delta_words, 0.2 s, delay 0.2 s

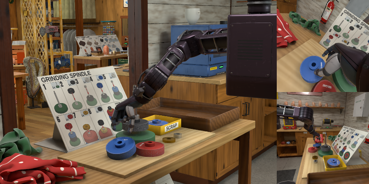R -60 357 1348, -14 98 -16, -84 -4 54, 32, tips 13 8 105, 13 70 106, 5 36 62, -8 34 55, -18 33 50. Base. Camera 1325, 0 17 99, 100 2 0

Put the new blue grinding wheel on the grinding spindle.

R down 5 near 1 tipaway 0 close 1t500502500i500499500m500500501r500500500l500500500 B500500500
